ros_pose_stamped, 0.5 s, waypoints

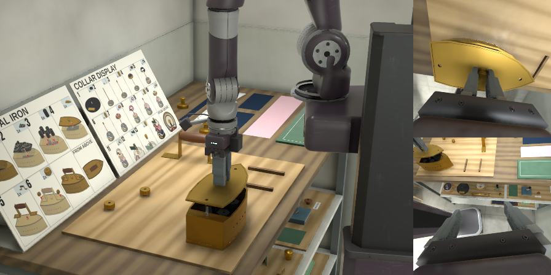R 352 -81 263, -1 68 -73, 100 1 -1, 94. L 28 406 140, 0 -1 -100, 97 -25 0, 21. Base. Camera -1384 240 818, 92 13 -37, 14 -99 1
right_pose: {position: {x: 0.3519, y: -0.0809, z: 0.2629}, orientation: {x: -0.657, y: -0.659, z: -0.255, w: 0.262}}
right_gripper: {position: 0.0940}
left_pose: {position: {x: 0.0276, y: 0.4061, z: 0.1398}, orientation: {x: 0.791, y: 0.612, z: -0.003, w: 0.003}}
left_gripper: {position: 0.0213}
base: {forward: 0.0000, left: 0.0000, turn_left: 0.000}

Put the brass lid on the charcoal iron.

right_pose: {position: {x: 0.3518, y: -0.0810, z: 0.2630}, orientation: {x: -0.657, y: -0.659, z: -0.255, w: 0.263}}
left_pose: {position: {x: 0.0286, y: 0.4059, z: 0.1361}, orientation: {x: 0.791, y: 0.611, z: -0.004, w: 0.002}}
left_gripper: {position: 0.0108}
base: {forward: 0.0000, left: 0.0000, turn_left: -0.001}
